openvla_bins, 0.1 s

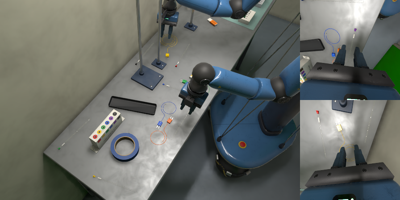R 79 -326 1245, -5 62 78, -97 -22 12, 28. L 152 33 1017, -12 54 83, 84 50 -21, 28. Base. Camera 946, -1 -54 -84

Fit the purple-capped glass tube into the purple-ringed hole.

120 133 127 131 136 137 77 128 128 128 128 128 128 75 128 128 128
